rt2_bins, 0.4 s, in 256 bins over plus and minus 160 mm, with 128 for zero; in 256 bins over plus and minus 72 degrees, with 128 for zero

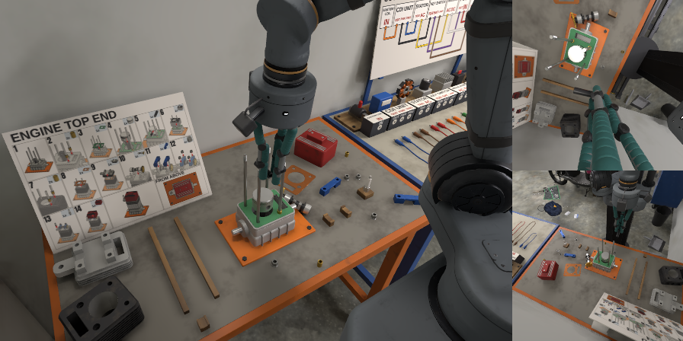R 428 112 276, 7 1 -100, -45 -89 -4, 15. Base. Camera 35 383 684, 65 -39 -65, -50 -86 2

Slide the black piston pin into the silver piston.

0 127 103 83 128 128 125 255 128 128 128
